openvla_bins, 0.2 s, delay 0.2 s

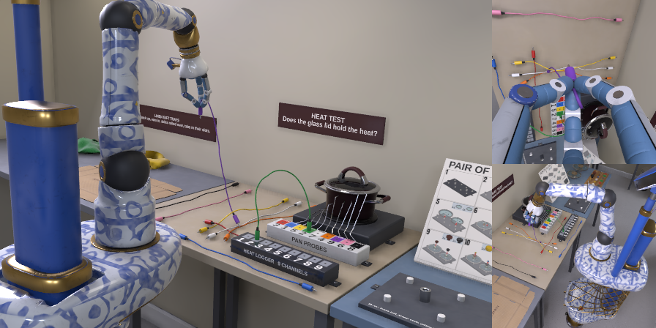R -141 -190 1634, 15 86 48, 90 -32 30, 2, tips 0 -10 147, 7 5 148, -9 3 147. Base. Camera 590, 4 -97 -24

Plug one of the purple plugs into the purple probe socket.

137 115 117 129 117 121 1 128 128 128 128 128 128 128 128 128 128 128 128
